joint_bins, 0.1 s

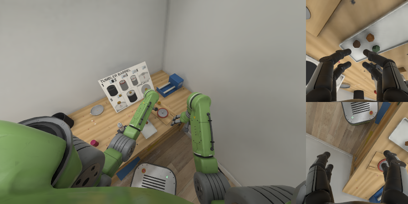R joints -14 -41 90 69 107 162 42, 400 -118 169, 0 0 -100, 18 98 0, 126, tips 18 -74 147, 18 74 147, -18 74 147, -18 -74 147. L joints -12 -16 66 51 36 -138 75, 467 187 60, -7 30 -95, -97 -24 0, 28, tips 18 22 147, 18 -22 147, -18 -22 146, -18 22 146. Torso joints 733. Base. Camera 104 16 771, 58 13 -80, 22 -98 0

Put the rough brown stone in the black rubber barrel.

128 128 128 128 128 128 128 255 128 128 128 128 128 128 128 128 128 128 128 128 128 130 122 128 124 135 124 56 128 128 128 128 128 128 128 128 128 128 128 128 128 128 128 128
